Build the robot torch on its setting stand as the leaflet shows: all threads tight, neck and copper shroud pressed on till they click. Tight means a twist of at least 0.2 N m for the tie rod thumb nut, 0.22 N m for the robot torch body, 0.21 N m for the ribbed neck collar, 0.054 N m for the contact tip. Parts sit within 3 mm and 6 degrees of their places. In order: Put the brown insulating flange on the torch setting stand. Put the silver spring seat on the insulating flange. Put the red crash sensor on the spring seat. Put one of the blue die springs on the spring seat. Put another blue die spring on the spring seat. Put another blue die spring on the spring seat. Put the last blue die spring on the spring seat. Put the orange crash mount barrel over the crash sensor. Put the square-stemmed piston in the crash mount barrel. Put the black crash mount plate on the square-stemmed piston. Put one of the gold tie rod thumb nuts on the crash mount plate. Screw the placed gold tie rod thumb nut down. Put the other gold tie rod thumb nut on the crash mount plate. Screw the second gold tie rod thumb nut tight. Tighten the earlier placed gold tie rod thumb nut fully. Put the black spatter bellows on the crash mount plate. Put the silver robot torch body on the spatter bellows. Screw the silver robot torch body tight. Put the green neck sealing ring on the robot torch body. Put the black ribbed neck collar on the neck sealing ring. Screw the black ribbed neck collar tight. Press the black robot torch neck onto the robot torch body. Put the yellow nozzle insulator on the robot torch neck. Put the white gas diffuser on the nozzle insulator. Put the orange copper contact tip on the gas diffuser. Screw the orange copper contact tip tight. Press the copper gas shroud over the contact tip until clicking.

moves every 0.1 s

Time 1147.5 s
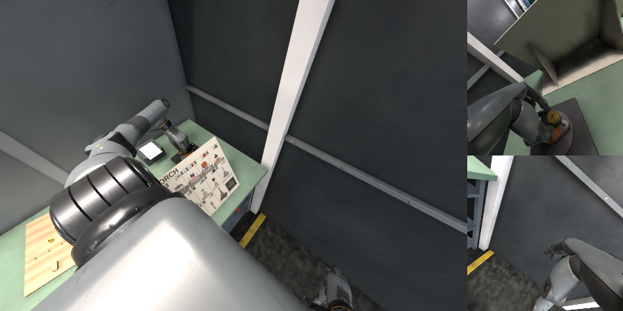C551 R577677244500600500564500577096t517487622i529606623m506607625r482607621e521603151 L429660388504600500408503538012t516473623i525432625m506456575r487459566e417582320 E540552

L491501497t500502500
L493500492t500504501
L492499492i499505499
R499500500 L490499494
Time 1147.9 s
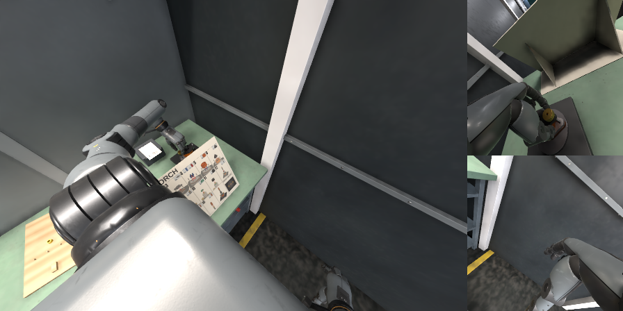C551 R577677244500600500564500577096t517487622i529606623m506607625r482607621e521603151 L426660386504600500408503538017t517475623i526427626m506456575r487459566e415582318 E540552

L492500496t500501500i499507499
L506500493i499509498e489496490
L520500489i499510498e484496484
L519500493
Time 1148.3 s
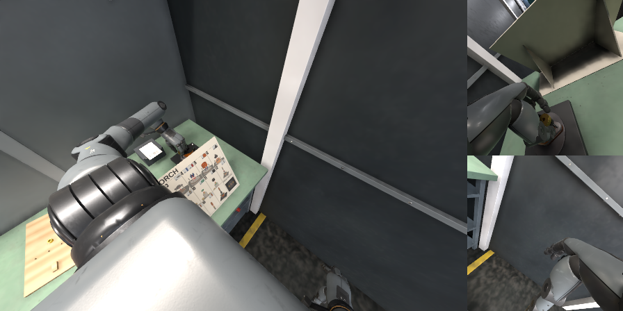C551 R577677244500600500564500577096t517487622i529606623m506607625r482607621e521603151 L429660382503600500408503538013t517475623i525435624m506456575r487459566e411581313 E540552

L510499502i500498501
L507500506i500496501
R501500500 L508500508t500495500
L510500506t499494499
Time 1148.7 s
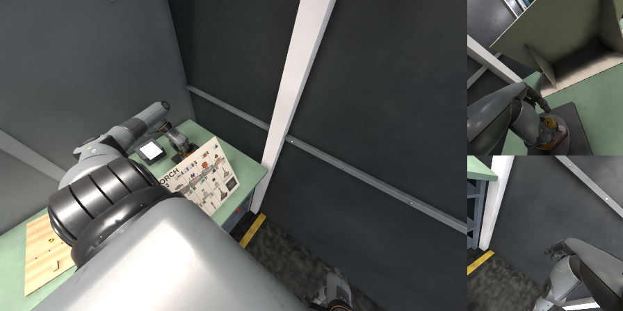C551 R577677244500600500564500577096t517487622i529606623m506607625r482607621e521603151 L432660384503600500407503538020t517481624i525432625m506456575r487459566e413582315 E540552

R501500499 L509500504t499492499i500499500
L495500508t500490499
L480500512t501489498
L482500506t501495499
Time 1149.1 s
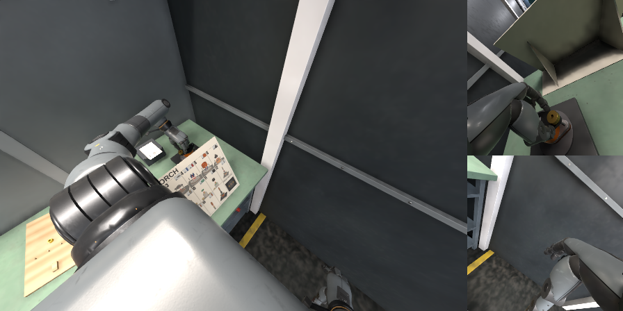C551 R577677244500600500564500577096t517487622i529606623m506607625r482607621e521603151 L429660388504600500408503538013t517473623i525432625m506456575r487459566e417582320 E540552

R500500501 L491500496t500502500
L493500492t500504501i500503500
L492500492
R499500500 L490500495i499506499
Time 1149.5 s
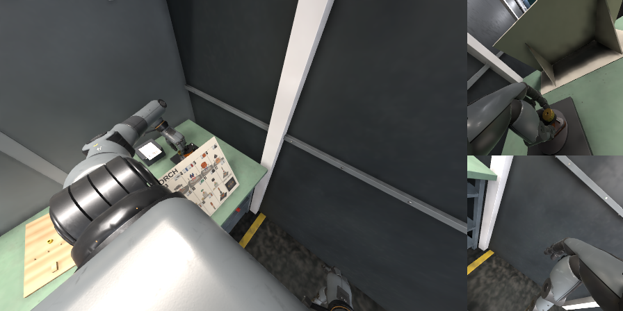C551 R577677244500600500564500577096t517487622i529606623m506607625r482607621e521603151 L426660386504600500408503538017t517475624i526426626m506456575r487459566e415582318 E540552

R499500501 L492500496i499508499
L507500493i499510498
L521501488i499510498
L519500493
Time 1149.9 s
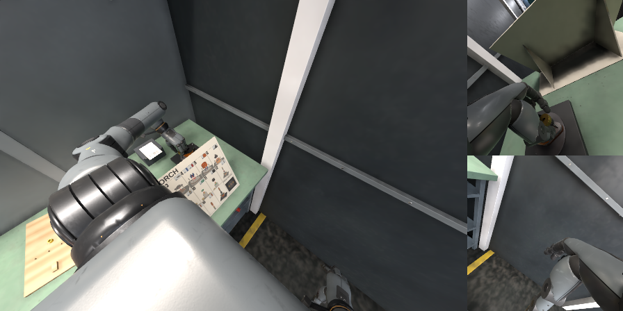C551 R577677244500600500564500577096t517487622i529606623m506607625r482607621e521603151 L429661382503600500408503538014t517476624i525435624m506456575r487459566e411582313 E540552

L509499502i500498500
R501500499 L506500506i500496501
L507500508t499495499
L503500510t499494499
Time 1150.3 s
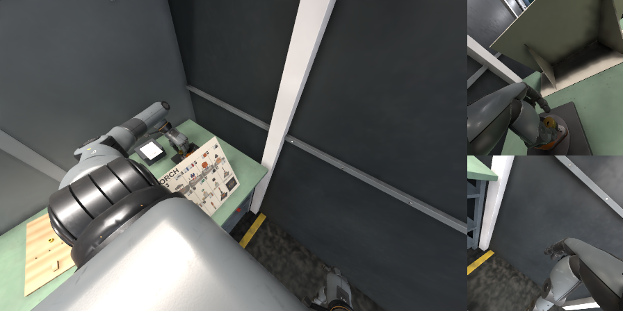C551 R577677244500600500564500577096t517487622i529606623m506607625r482607621e521603151 L432661384503600500407503538020t518481624i525432625m506456575r487459566e413582315 E540552

L498499510t499492499
L497499506t500493499
L498500502t500498499
R500500500 L498500499t500501500
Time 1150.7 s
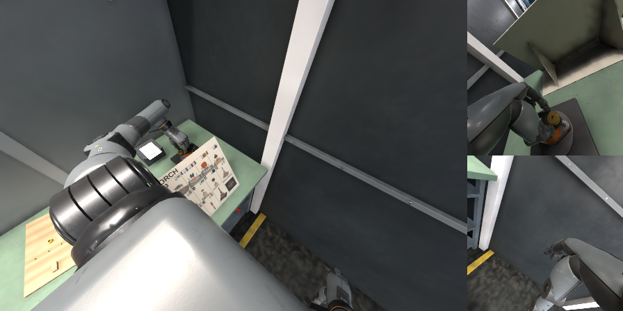C551 R577677244500600500564500577096t517487622i529606623m506607625r482607621e521603151 L431661387503600500408503538012t517473623i525432625m506456575r487459566e416582318 E540552

Lt500503500
L498499501
L492500504
L487500505
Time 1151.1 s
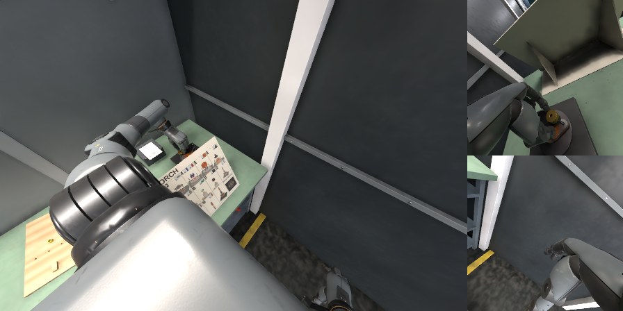C551 R577677244500600500564500577096t517487622i529606623m506607625r482607621e521603151 L429660387503600500408503538016t517476623i525431625m506456575r487459566e417582319 E540552

L490500501
L494500495
L494501493i499508499
L492500493i499509498
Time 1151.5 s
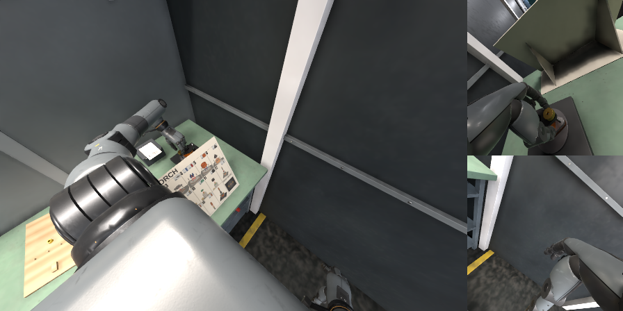C551 R577677244500600500564500577096t517487622i529606623m506607625r482607621e521603151 L426660386504600500408503538018t517476623i526426626m506456575r487459566e416582318 E540552

L490500495i499510498
L492500497i499511498
L507500493i499512498e488495491
L521501489i499512498
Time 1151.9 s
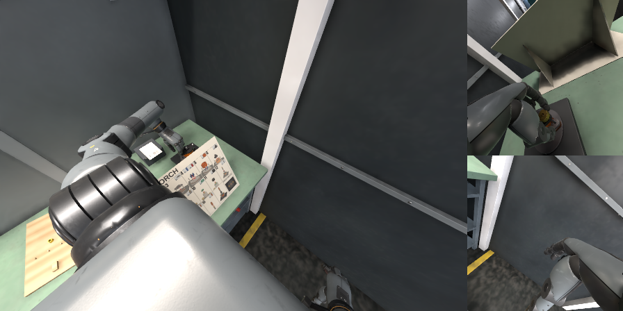C551 R577677244500600500564500577096t517487622i529606623m506607625r482607621e521603151 L426660384503600500408503538015t517476623i525432625m506456575r487459566e412581316 E540552

L518500493i499507498
L508499502i500497500
L506499507t500498500i501494501
R501500500 L508500507t499497500
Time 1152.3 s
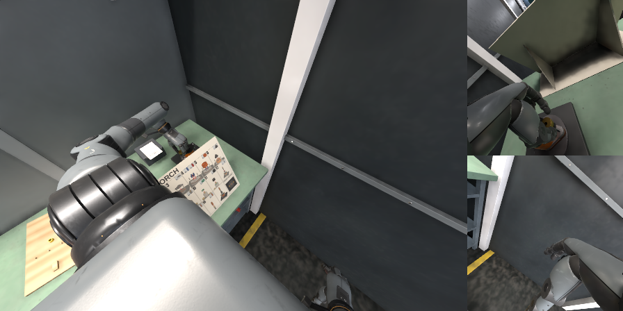C551 R577677244500600500564500577096t517487622i529606623m506607625r482607621e521603151 L431660383503600500408503538017t518479624i525435624m506456575r487459566e412581315 E540552

L510500505i500497501
L508500504t498494500
L494500509t498492499
L481500513t499491499
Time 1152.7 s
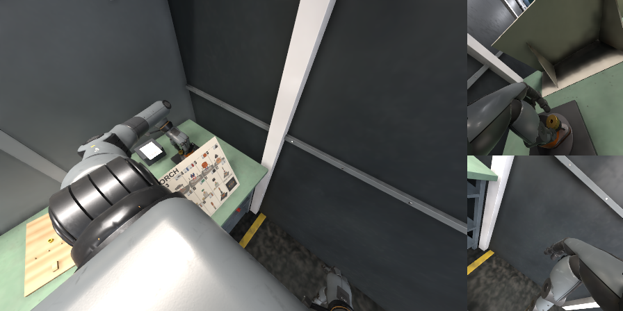C551 R577677244500600500564500577096t517487622i529606623m506607625r482607621e521603151 L431660386503600500408503538017t516477624i525432625m506456575r487459566e415582318 E540552

L483500506t500496499
L491501496t501501500
R499500500 L492500492
L490500491i500506499
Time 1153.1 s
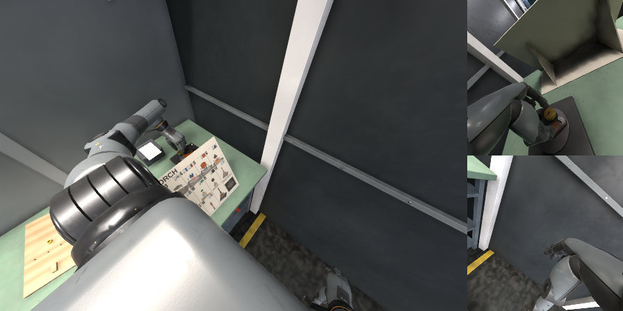C551 R577678244500600500564500577096t517487622i529606623m506607625r482607621e521603151 L426660386504600500408503538017t516474623i526426626m506456575r487459566e415581319 E540552

L489501494i499508499
R499500501 L492501496t500501500i499510498
L507500493i499511498
L521500489i499510498
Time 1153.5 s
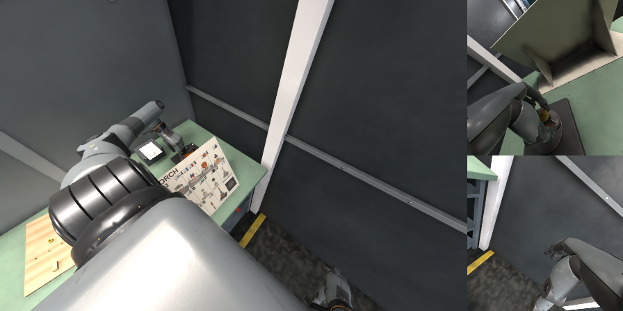C551 R577678244500600500564500577096t517487622i529606623m506607625r482607621e521603151 L426661383503600500408503538015t517475623i525432625m506456575r487459566e412581316 E540552

R500499499 L519500494i499506499
L509499502i500498500
L506499506i500495501
L508500508
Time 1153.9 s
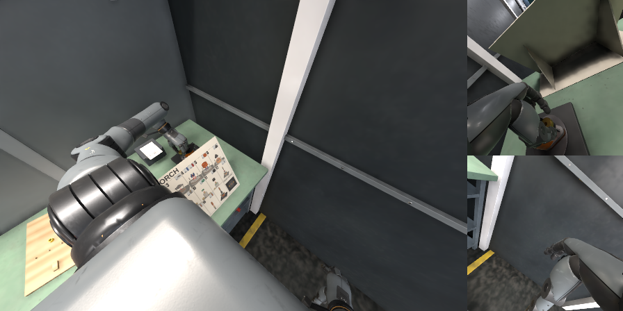C551 R577677244500600500564500577096t517487622i529606623m506607625r482607621e521603151 L431660383503600500408503538017t518478624i525434624m506456575r487459566e412582315 E540552

L510500506t498496500
L510500503
R501501499 L500500504t499492499
L491500507t500490498
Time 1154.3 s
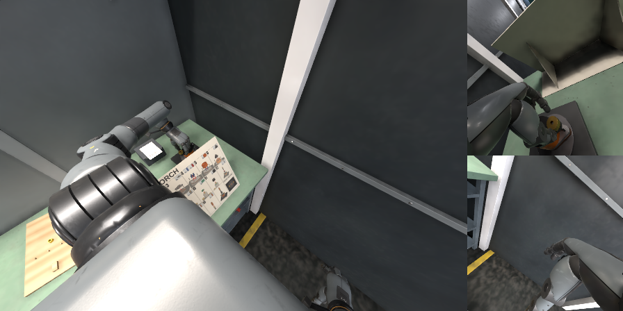C551 R577677244500600500564500577096t517487622i529606623m506607625r482607621e521603151 L432661385503600500408503538019t516479624i525432625m506456575r487459566e414582316 E540552

L492500505t500492498
R500500501 L495500501t500498499
Lt501502500
Lt501503501
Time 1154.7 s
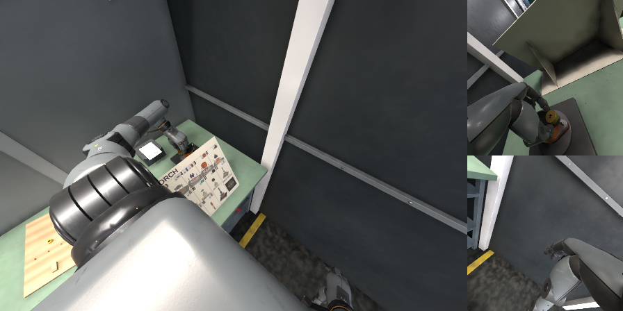C551 R577678244500600500564500577096t517487622i529606623m506607625r482607621e521603151 L430661386503600500408503538012t516473623i525432625m506456575r487459566e416582318 E540552

hold
Lt500502501
L500500501
L494500504
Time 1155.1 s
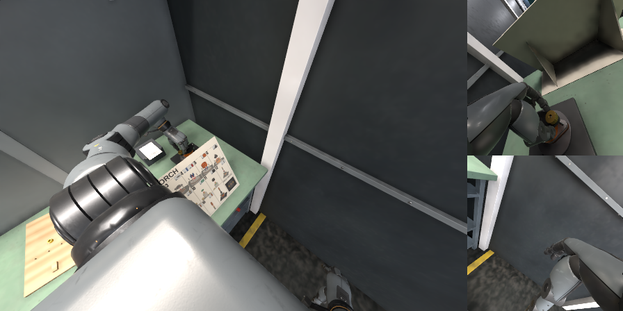C551 R577678244500600500564500577096t517487622i529606623m506607625r482607621e521603151 L430660386503600500408503538015t517476624i525432625m506456575r487459566e416582318 E540552

L489500506
L491500502
L495500496
R499499500 L494500493i499508499
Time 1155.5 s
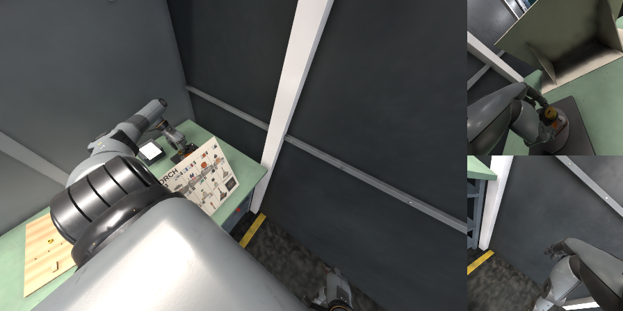C551 R577678244500600500564500577096t517487622i529606623m506607625r482607621e520603151 L427660387504600500408503538019t517476624i526426626m506456575r487459566e416582319 E540552

L492500492i499509499
L490500494i499510499
L492501496i499511498
L506501493i499512498e489495491
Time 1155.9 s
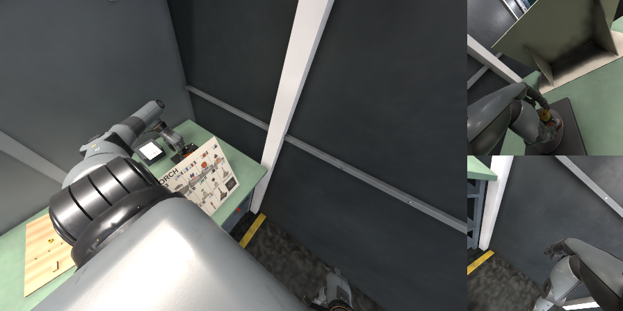C551 R577677244500600500564500577096t517487622i529606623m506607625r482607621e521603151 L424660385504600500408503538018t517476624i526427626m506456575r487459566e414582317 E540552

L520501489i499512498
L517500493i499508498
L508499502i500497500
L507499507t500498499i500494501
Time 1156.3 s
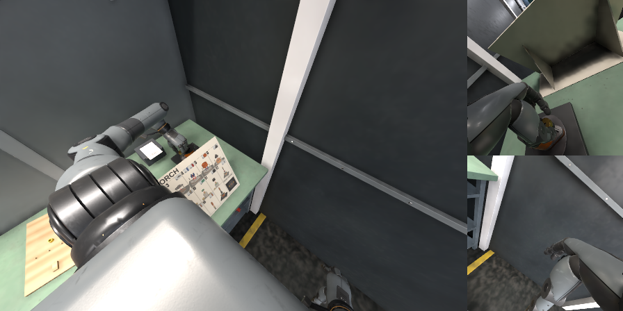C551 R577677244500600500564500577096t517487622i529606623m506607625r482607621e521603151 L430661382503600500408503538015t517478624i525438624m506456575r487459566e411581314 E540552

L508500507t500497499
L509500505i500497501
L508500503t499493499
R501500499 L500499504t499491499
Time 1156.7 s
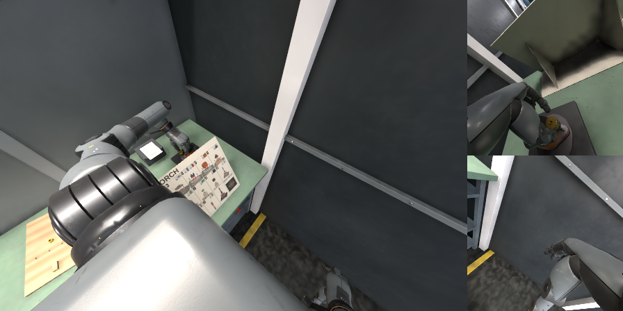C551 R577677244500600500564500577096t517487622i529606623m506607625r482607621e521603151 L433661384503600500408503538021t517482624i525432625m506456575r487459566e414581316 E540552

L492499506t499490499
L493500505t500491499
L496501502t500497500
R499500500 L497500500t500502500
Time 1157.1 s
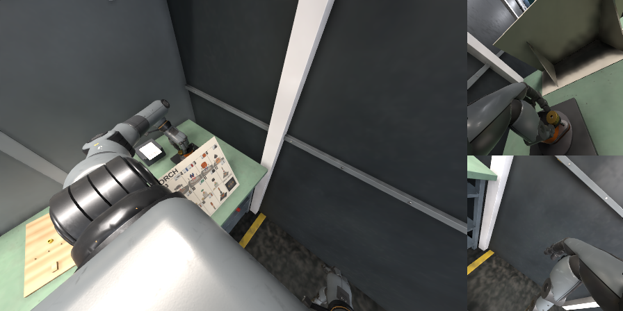C551 R577677244500600500564500577096t517487622i529606623m506607625r482607621e521603151 L430661386504600500408503538011t517472623i525432625m506456575r487459566e415581318 E540552

R499500500
Lt500503501
hold
L501500499t500501500
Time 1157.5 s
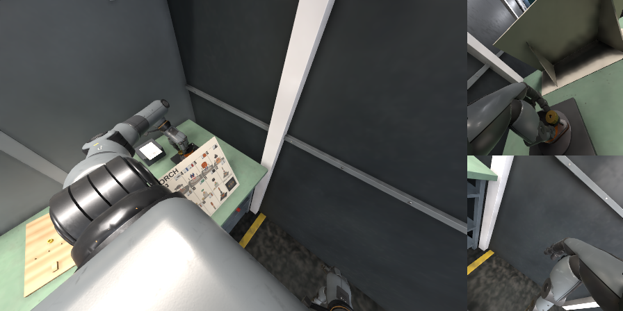C551 R577677244500600500564500577096t517487622i529606623m506607625r482607621e521603151 L430661386503600500408503538015t516475624i525432625m506456575r487459566e416581318 E540552

L506500496
L509500492
L504500492
L498500493
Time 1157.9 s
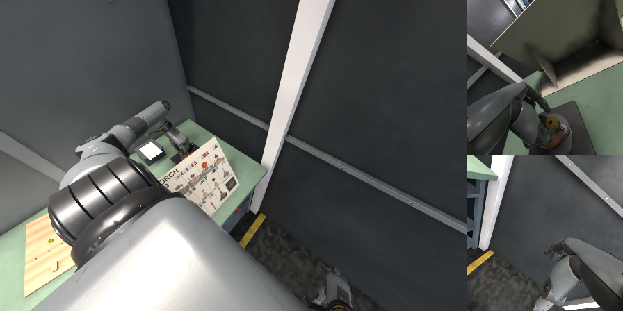C551 R577677244500600500564500577096t517487622i529606623m506607625r482607621e521603151 L432661384503600500408503538019t515480624i525432625m506456575r487459566e413581315 E540552

L496500493t503495500
L497500492t503494500
L499500491
L500499492t503493499
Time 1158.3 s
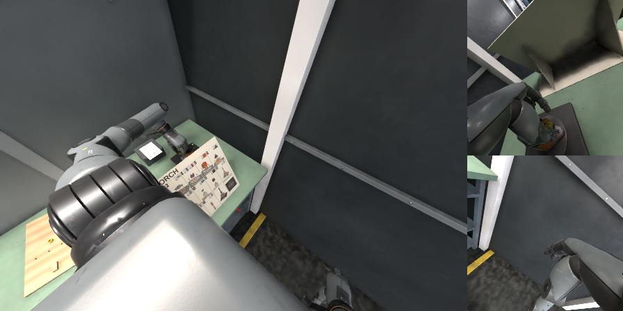C551 R577677244500600500564500577096t517487622i529606623m506607625r482607621e521603151 L430661381503600500408503538018t517479624i525432625m506456575r487459566e410581312 E540552

L489499504t502493499
L479500515t501494499
L488500515t500499500
L501501509t499502500
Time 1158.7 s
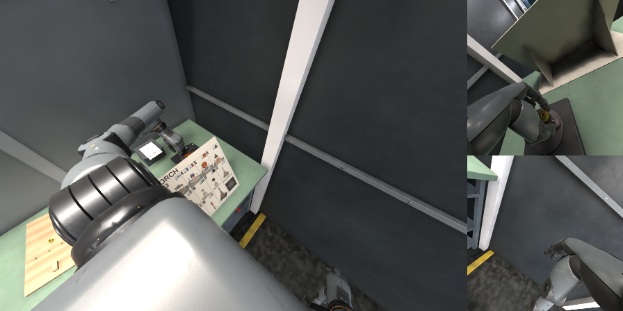C551 R577677244500600500564500577096t517487622i529606623m506607625r482607621e521603151 L425661384504600500408504538014t518472623i526429626m506456575r487459566e414581317 E540552

L505500508t499503500
L504500510i500506499
L501501512i499507498
L501501511t499501500i499510498
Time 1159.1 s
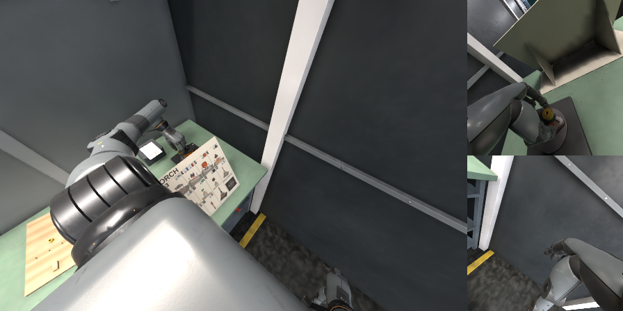C551 R577678244500600500564499577096t517487622i529606623m506607625r482607621e521603152 L427661388504600500408504538019t517475623i526424626m506456575r487459566e418582321 E540552

L510501499i499512498
L518500486i499513498
L511499484
L500498490i500498500
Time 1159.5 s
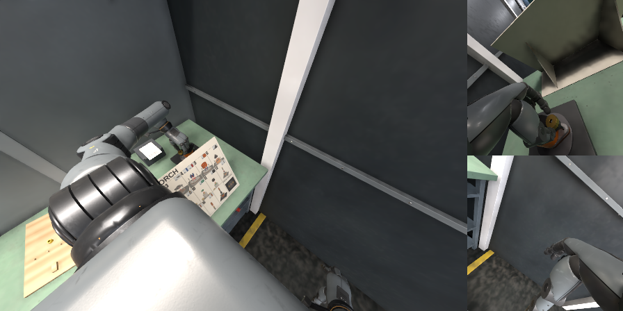C551 R577677244500600500564500577096t517487622i529606623m506607625r482607621e521603151 L432661384503600501408503538016t515479624i525437624m506456575r487459566e413582315 E540552

L497500492t502497500i500495501e492495495
L498501492t503495500
L499501491t504494500
L500499493t503494499
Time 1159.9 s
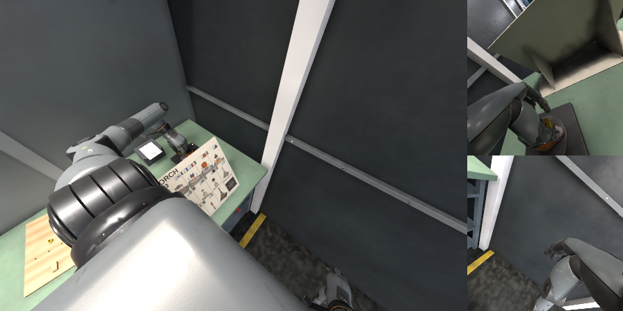C551 R577677244500600500564500577096t517487622i529606623m506607625r482607621e521603151 L430661381503600500408503538018t517479624i525432625m506456575r487459566e410580313 E540552

L489499503t502494499
L480500514t501494499
L488500514t499499500
L500500509t498502500
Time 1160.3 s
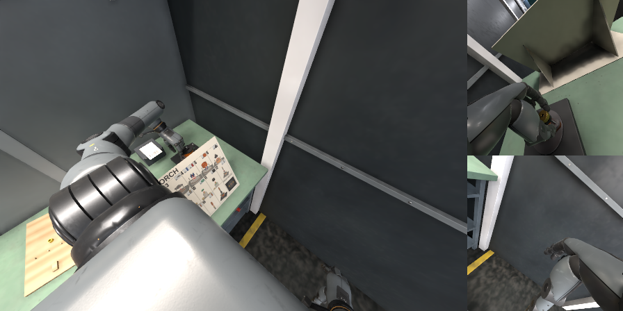C551 R577677244500600500564500577096t517487622i529606623m506607625r482607621e521603151 L425660384504600500408504538014t518473623i526429625m506456575r487459566e414581317 E540552

L504500509
L504500510i499506499
L501501511i499508499
L500501510i499509499
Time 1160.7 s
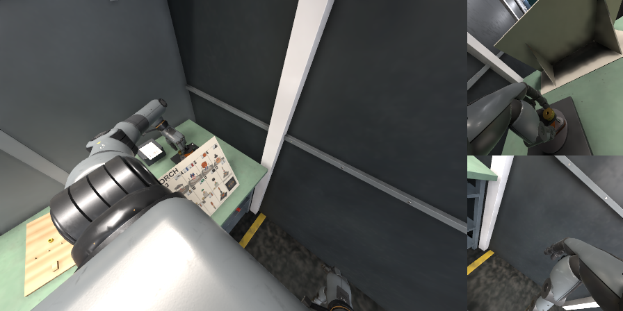C551 R577677244500600500564500577096t517487622i529606623m506607625r482607621e521603152 L427660388504600500408504538019t517475623i526425626m506456575r487459566e418581321 E540552

L509501499i499512498
L518501487i499513498
L511499484
L500498490i500498500
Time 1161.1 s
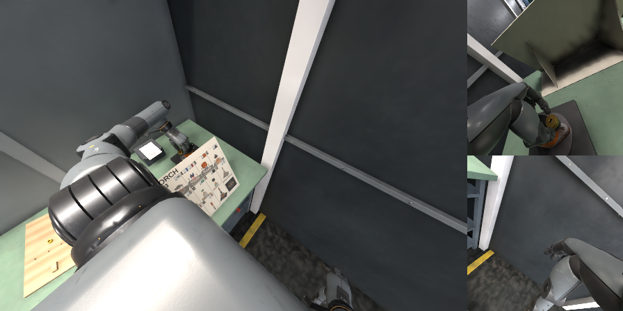C551 R577677244500600500564500577096t517487622i529606623m506607625r482607621e521603151 L432660384503600500408503538015t515478624i525437624m506456575r487459566e413581315 E540552

L497500492t502497500i500495501
L498500492t503495500
L499500491i500497501
L499500492t503493499i500499500
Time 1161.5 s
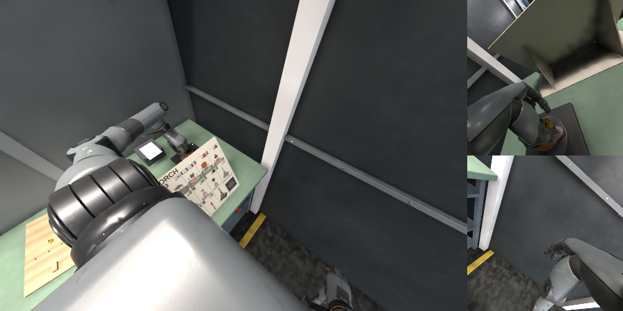C551 R577677244500600500564500577096t517487622i529606623m506607625r482607621e521603151 L430661381503600500408503538019t516480624i525432625m506456575r487459566e410581312 E540552

L489499503t503493499
L480499515t502493499
L488500515t500499500
L501501509t499502500
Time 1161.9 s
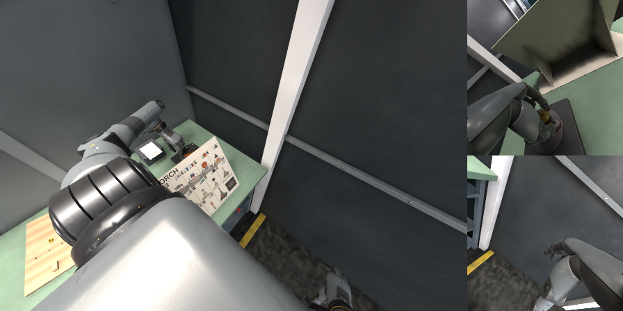C551 R577677244500600500564500577096t517487622i529606623m506607625r482607621e521603151 L425660384504600500408504538014t518473623i526428625m506456575r487459566e414581318 E540552

L504500508
L503500509t499502500i499506499
L501500511i499508499
L499501510i499510498
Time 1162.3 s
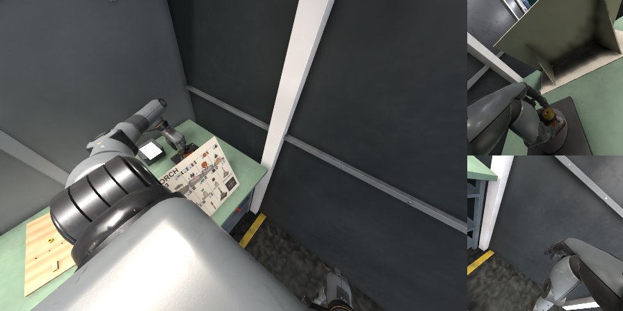C551 R577677244500600500564499577096t517487622i529606623m506607625r482607621e521603152 L427660388504600500408504538019t517475623i526424626m506456575r487459566e418582321 E540552

L504501503i499513498
L509501494i499514498
L506500492i499511498
hold
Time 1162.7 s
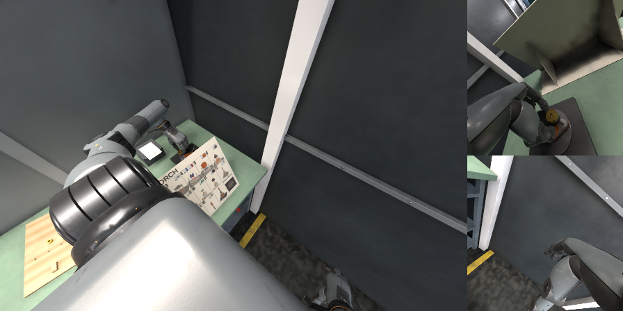C551 R577677244500600500564500577096t517487622i529606623m506607625r482607621e521603151 L430661386503600500408503538013t517475623i525435624m506456575r487459566e416582318 E540552

Li500504499
Li500503499
Li500502499
Li500501500
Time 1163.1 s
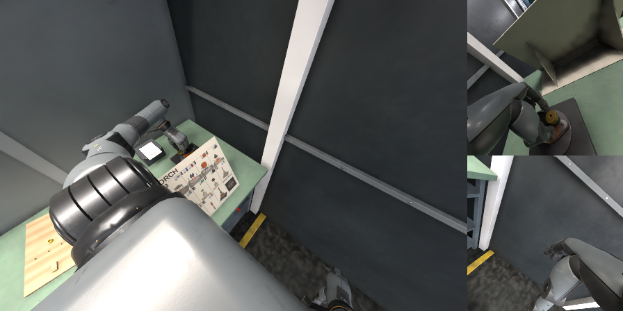C551 R577677244500600500564500577096t517487622i529606623m506607625r482607621e521603151 L430660386503600500408503538013t517475623i525436624m506456575r487459566e415582318 E540552

L498499499i500500501
L499496500i500499500
L500492500e495493499
L500487500
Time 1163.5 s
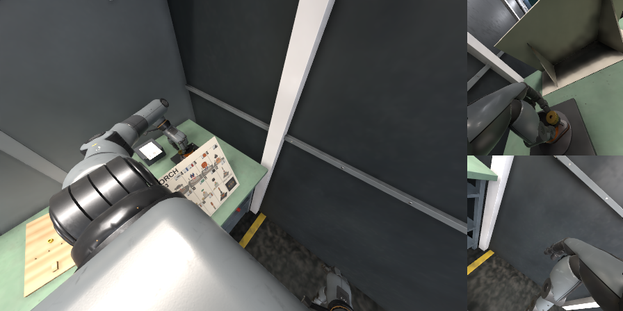C551 R577677244500600500564500577096t517487622i529606623m506607625r482607621e521603151 L429659386503600500408503538014t517475623i525434625m506456575r487459566e414581318 E540552

L500485500i500499500
L500488499
L501490500i500498500
L501492500i500499500
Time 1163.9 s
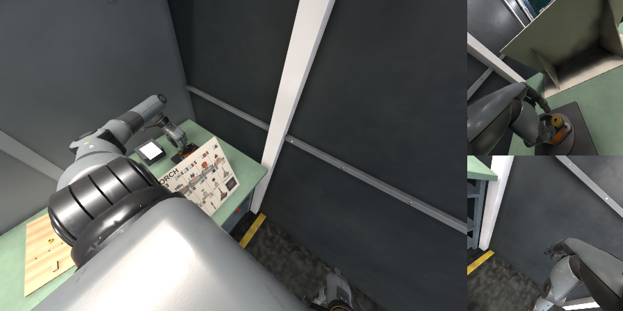C551 R577677244500600500564500577096t517487622i529606623m506607625r482607621e521603151 L430653386503600500408503538014t517475623i525433624m506456575r487459566e412578317 E540552

L500495500
L500497500
hold
hold
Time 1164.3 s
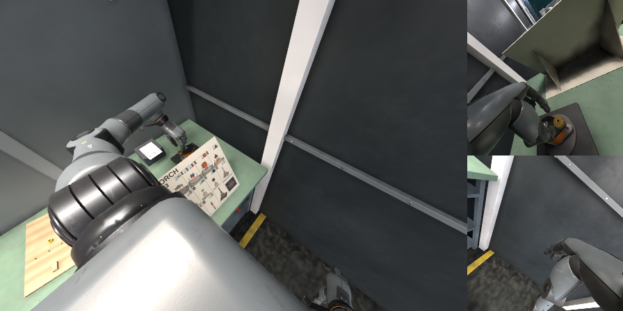C551 R577677244500600500564500577096t517487622i529606623m506607625r482607621e521603151 L429652386503600500408503538015t517475623i525432624m506456575r487459566e411577316 E540552

hold
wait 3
L501500501
hold
L500500500
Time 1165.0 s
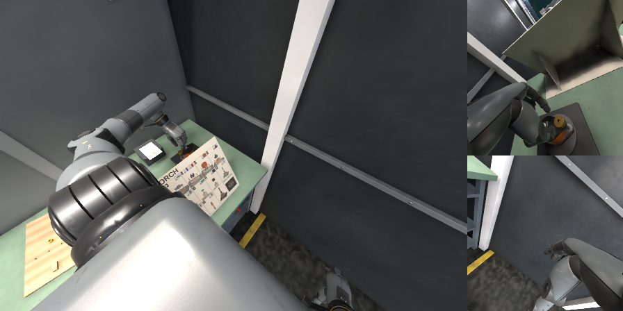C551 R577677244500600500564500577096t517487622i529606623m506607625r482607621e521603151 L430652386503600500408503538015t517475623i525432624m506456575r487459566e411577316 E540552

hold
hold
B493500500
B482500500
B470500500
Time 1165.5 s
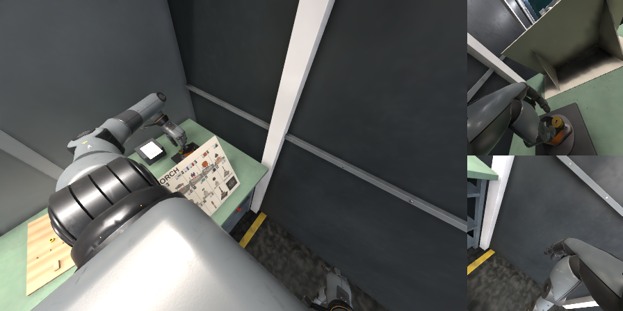C551 R576678243500600500564500577096t517487622i529606623m506607625r482607621e520603149 L429652386503600500408503538015t517475623i525432624m506456575r487459566e410577315 E540552

B459500500
B449500500
B442500500
B437500500
